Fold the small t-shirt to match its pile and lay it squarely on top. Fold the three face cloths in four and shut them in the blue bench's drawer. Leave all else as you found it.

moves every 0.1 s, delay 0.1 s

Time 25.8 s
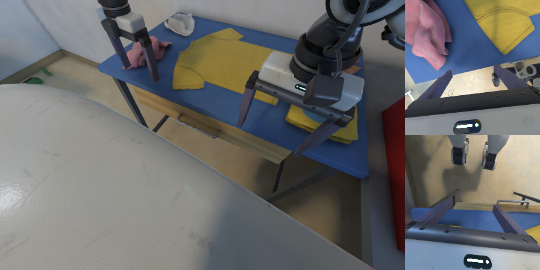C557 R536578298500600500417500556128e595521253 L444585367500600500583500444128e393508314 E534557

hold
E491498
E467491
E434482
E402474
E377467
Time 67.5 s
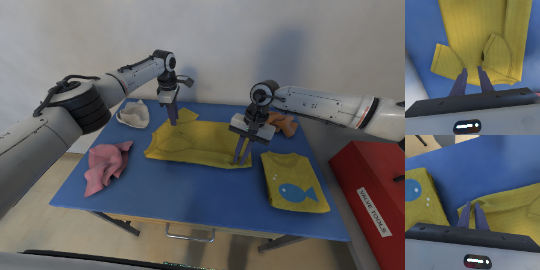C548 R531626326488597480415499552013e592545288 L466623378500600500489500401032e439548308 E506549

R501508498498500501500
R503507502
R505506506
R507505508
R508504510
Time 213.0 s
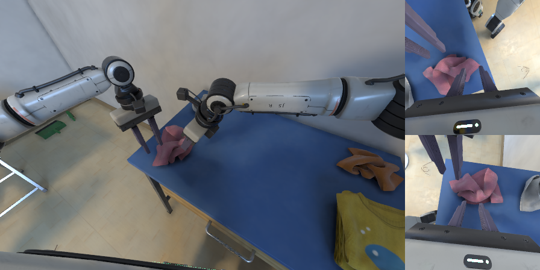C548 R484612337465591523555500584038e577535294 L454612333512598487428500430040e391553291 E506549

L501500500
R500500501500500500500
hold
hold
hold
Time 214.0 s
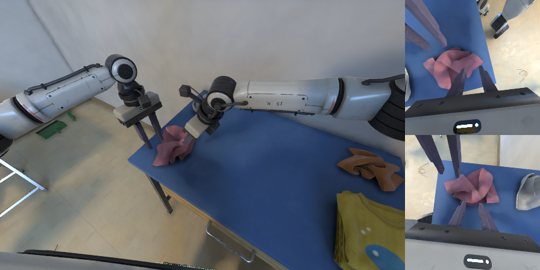C548 R486612343466591525559500581038e576536295 L454613340512599489438499421037e393554294 E506549

R506503519501504500497 L498502525502486501500
R505503519501504500500 L497503525501486501500
R505503519500504500496 L497503524501487502500
R505503519500505500500 L499504524502487502497
R504505518501505500500 L499505522502487502500
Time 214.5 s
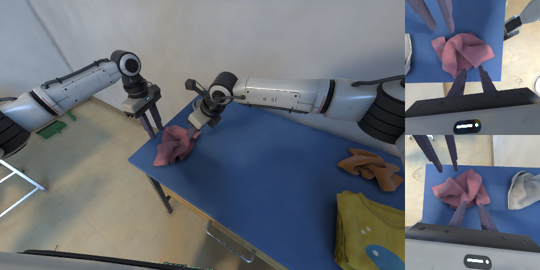C548 R488614353467590528565500576034e573538295 L453614353511599494460499408037e400554298 E506549

R503507516501504501500 L499507520501488502500
R502510515500503500500 L501509518501489501500
R502512515500503500500 L503512516501490501500
R501513514500503500500 L502514515501490502500
R501513513501503500500 L502514514501490502500
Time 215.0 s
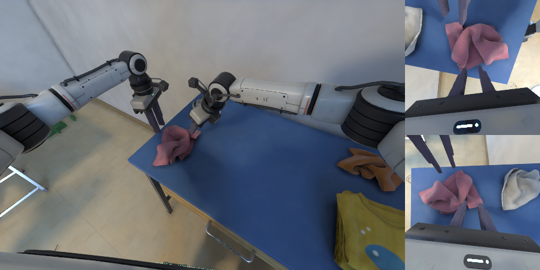C548 R490618362469590530570500571034e569542296 L453619364509600498481500402034e407554301 E506549

R501512512501503500500 L503512514501491502500
R501508507 L502507508
L501502503
hold
hold
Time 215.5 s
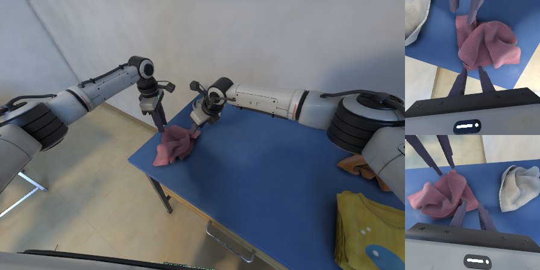C548 R491623367470590532573500569034e565546296 L454624369507600500493500400034e414555303 E506549

hold
hold
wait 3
R499504501500498500500 L498505500500499501500
R498509502500496500500 L497510500500498502500
R498512502500495500500 L497512500500498503500
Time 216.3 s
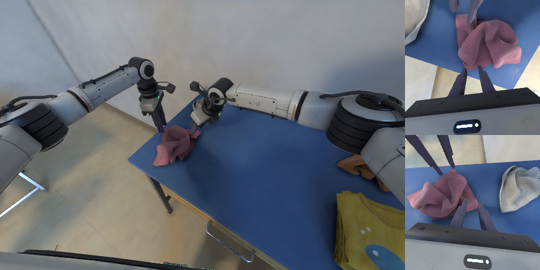C548 R490624367470590532571500570034e565546296 L454625369506600500494500400034e414556303 E506549

R498512502500494500500 L497511500500498503500
R498511502500494500500 L497511500500499503500
R498510502500495500500 L498511500500499503500
R498509502500497500500 L500510500500499503500
R498508501500498500500 L502508500500499503500
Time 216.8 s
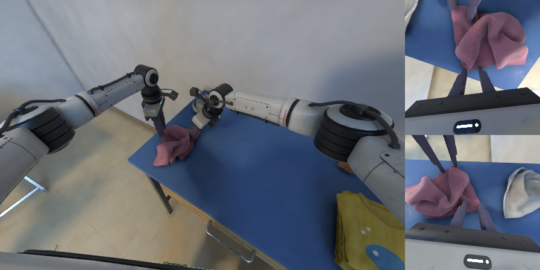C548 R489630368467590528564500577034e561551295 L452631369500600500497500400034e416558303 E506549

R499508500 L503507500500500502500
R499507500500499500500 L503507500501500502500
R499506500
hold
hold
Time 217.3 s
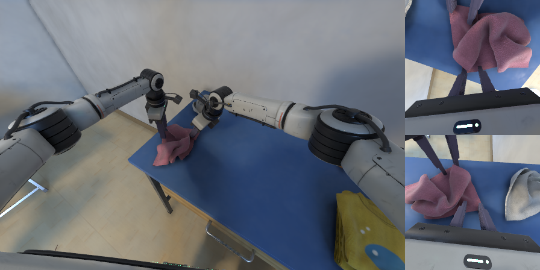C548 R489632369466590528563500578034e559553296 L453634369497600501497501400034e419559304 E506549

R500505499497500502500
R500504499494500505495 L500502500499500500496
R499504499495500504500
R499503498498500501490 L500502498500500500492
R498503497 L500502497
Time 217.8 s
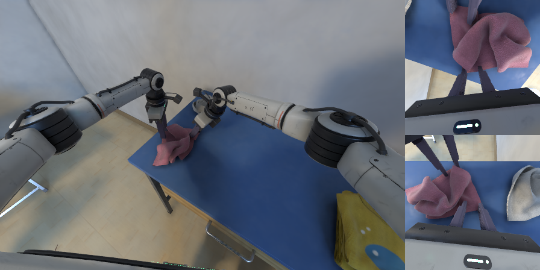C548 R488632369461589522562508578034e558555295 L454634369497600500497500400026e419559304 E506549

R498503498500500499490 L499502497500500500496e496498500
R500503499500500499497 L499502497
R499503498500500499493 L499502497499500500495
R499503498 L499502497
R499503498500500500496 L499502497500500500496
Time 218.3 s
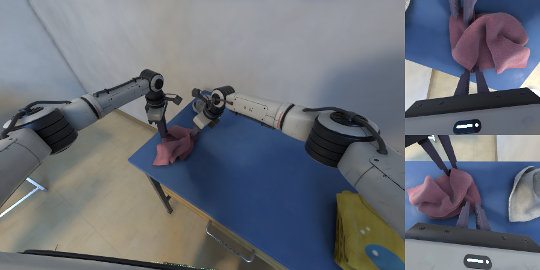C548 R488632368461589522562508578017e559554295 L453634368497600500497500400017e417558304 E506549

R499503497 L499502497
R499504497499500499493 L499502497499500500493
R499504497499500499494 L499502496499500500493
R499504497500500499495
L499502497
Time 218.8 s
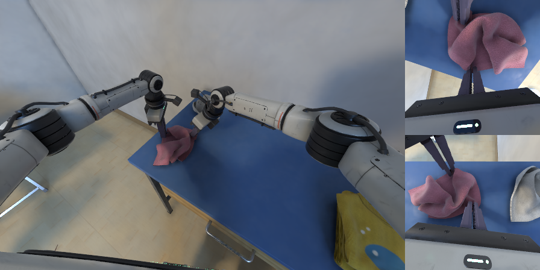C548 R487632367461589522562508578005e559554295 L453634366497600501497501400005e416559303 E506549

R499504497 L500502497
R499504498499500500500 L500502498499500500490
hold
hold
R503493498500498498500 L501491500
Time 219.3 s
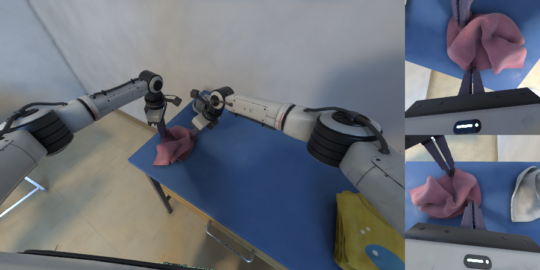C548 R486632366461589522562508578004e559554295 L453634366497600500497500400004e415559303 E506549

R506481497501495497500 L502480500500500499500
R508474498501494497500 L503473501500500498500
R509472498501494498500 L504472500500500497500
R512473497502493497500 L505472499500501497500
R515473496502492496500 L507472499501501497500
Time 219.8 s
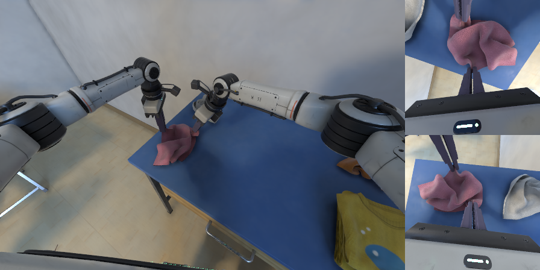C548 R490621365463591521555503583004e564548296 L455622366500600500497500400004e413555303 E506549

R516472495501492496500 L508471498502501498500
R517471495501492496500 L508472497502501498500
R517471495502492496500 L509471497502501497500e493486500
R517472495502492496500 L509471497502502497500e495486501
R518472495501492495500 L509471497502502498500
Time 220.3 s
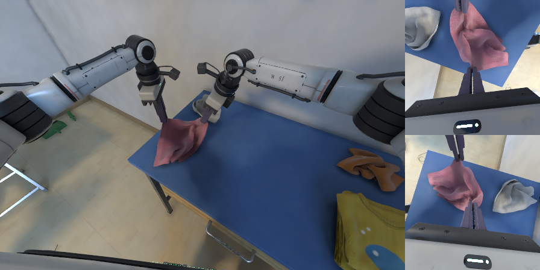C548 R499605362467592519542496591004e573539295 L459606364505600504495505400004e410549303 E506549

R518472495501492495500 L510472497502501498500
R518472494501492496500 L511471496502501498500
R518471493501493496500 L511471495502501498500
R519471492502494495500 L513470495503501497500
R518471492502494495500 L513470495503501498500
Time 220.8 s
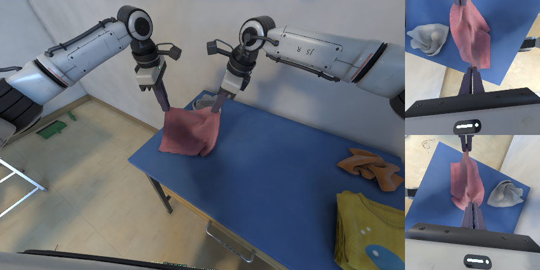C548 R509590359472594518529491595004e579530293 L465591362509599508493509401004e409544304 E506549

R518471492502494496500 L513470495502501498500
R519471492501494496500e510481493 L513471495502502498500
R519471493501494496500 L513471495503502498500
R518470493502494495500 L513470495503501498500
R518470492502494495500 L513470494502501498500
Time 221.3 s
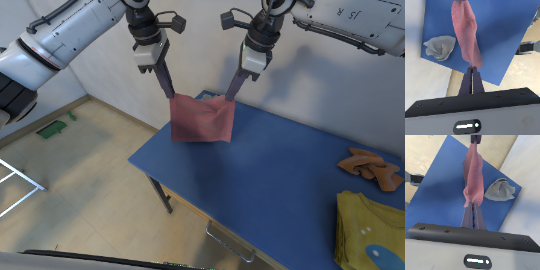C548 R519574355478596519517485597004e586520289 L472574359513598513491515401004e411537305 E506549

R518473493501494496500 L512472495502501498500
R511484496 L508483497502501498500
R503495499500499499500
R500500500
hold
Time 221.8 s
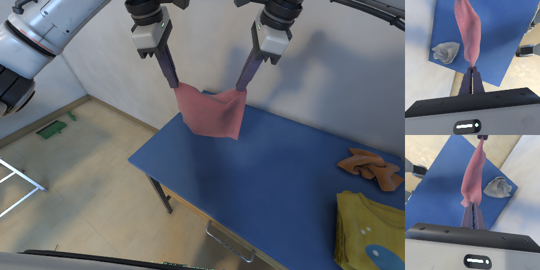C548 R525564352481596519510483598003e589515287 L476565358516597516490518402004e413533305 E506549

R500500500
hold
hold
hold
hold
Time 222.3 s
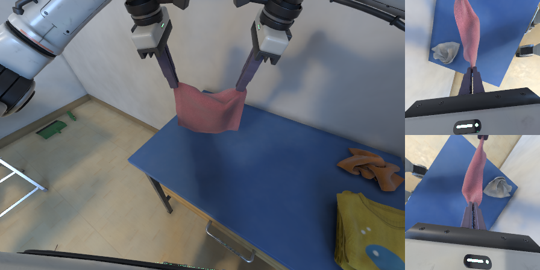C548 R525564352481596519510483598003e589514287 L476565358516597516490518402004e413533305 E506549

hold
hold
hold
hold
hold
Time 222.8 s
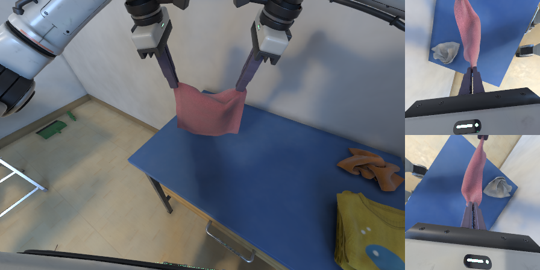C548 R525564352481596519510483598003e589515287 L476565358516597516490517402004e413533305 E506549

hold
hold
hold
hold
hold
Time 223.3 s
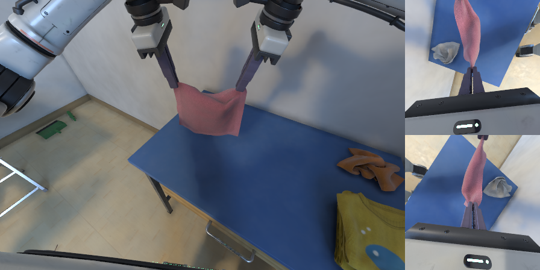C548 R525564352481596519510483598003e589515287 L476565358516597516490517402004e413533305 E506549

hold
hold
hold
hold
hold
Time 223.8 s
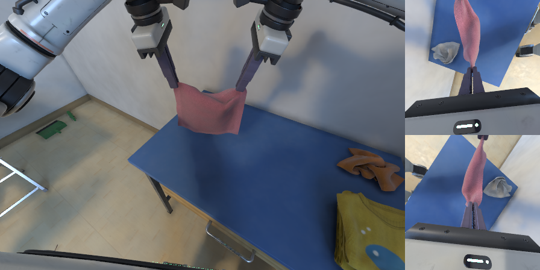C548 R525564352481596519510483598003e589515287 L476565358516597516490518402004e413533305 E506549

hold
hold
hold
hold
hold
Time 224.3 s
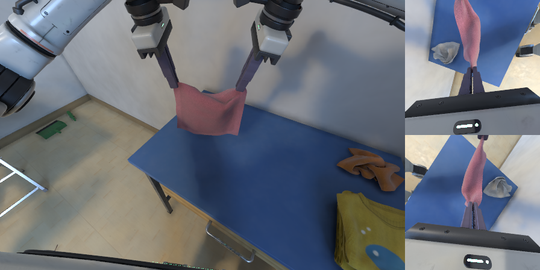C548 R525564352481596519510483598003e589515287 L476565358516597516490518402004e413533305 E506549

hold
hold
hold
hold
hold
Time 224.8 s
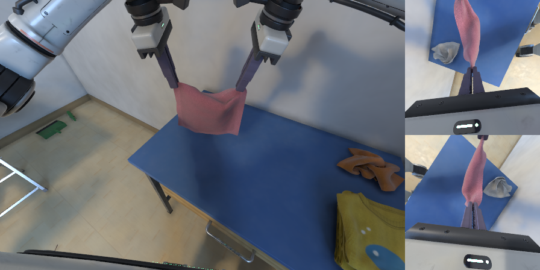C548 R525564352481596519510483598003e589515287 L476565358516597516490518402004e413533305 E506549

hold
hold
hold
B500500498
B500500489
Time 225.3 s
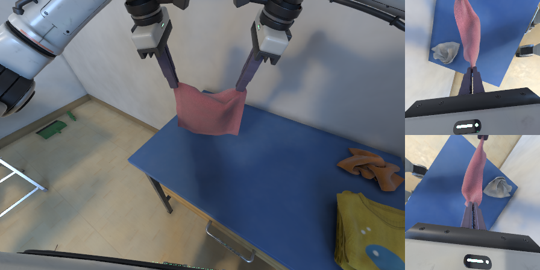C548 R525564352481596519510483598003e589515287 L476565358516597516490518402004e413533305 E506549

B500500475
R502500500 B500500459
L502500500 B500500446
L502500500 B500500437
R501500499 B500500431
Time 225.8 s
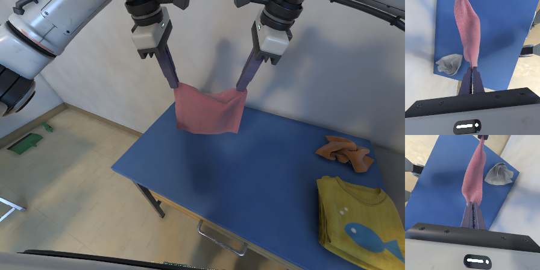C548 R525564352481596519510483598003e587515289 L477565358516597516490517402004e411533303 E506549

L501499500 B500500429
B500500432
B500500438
L499500500 B500500448
B500500460
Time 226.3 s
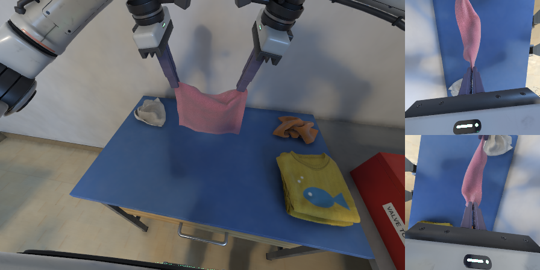C548 R526564352481596519510483598003e588515288 L477565358516597516490517402004e412533304 E506549

R499500500 L498500500 B500500475
R498500501
L498500500
R498500500
hold
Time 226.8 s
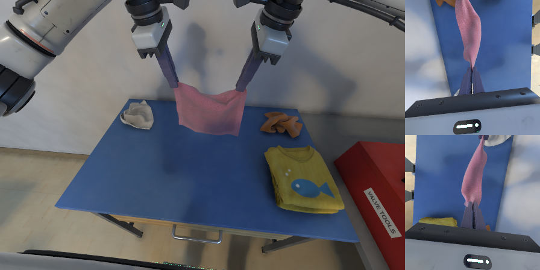C548 R525565352481596519510483598003e589515287 L476565358516597516490518402004e413533305 E506549

hold
hold
hold
hold
hold
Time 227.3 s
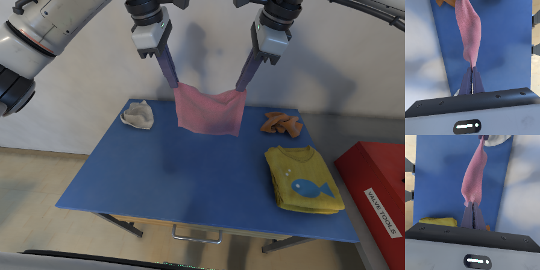C548 R525564352481596519510483598003e589515287 L476565358516597516490518402004e413533305 E506549

hold
hold
hold
hold
hold
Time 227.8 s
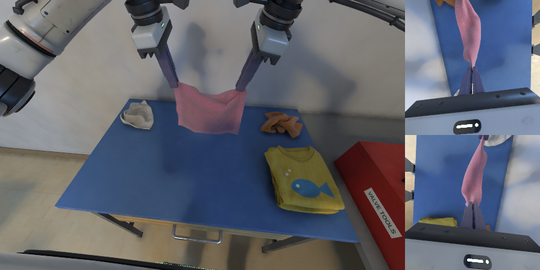C548 R525564352481596519510483598003e589515287 L476565358516597516490518402004e413533305 E506549

hold
hold
hold
hold
hold
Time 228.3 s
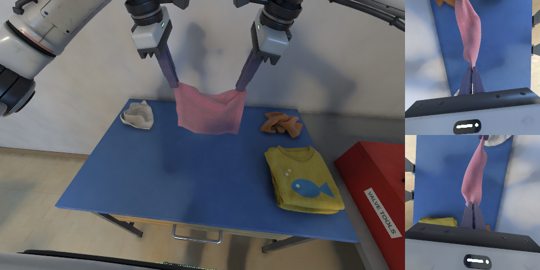C548 R525564352481596519510483598003e589515287 L476565358516597516490518402004e413533305 E506549

hold
hold
hold
hold
hold
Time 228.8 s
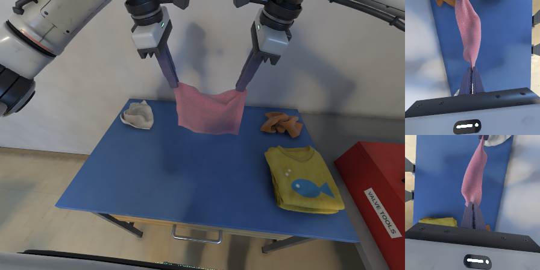C548 R525564352481596519510483598003e589515287 L476565358516597516490518402004e413533305 E506549

hold
hold
hold
hold
hold
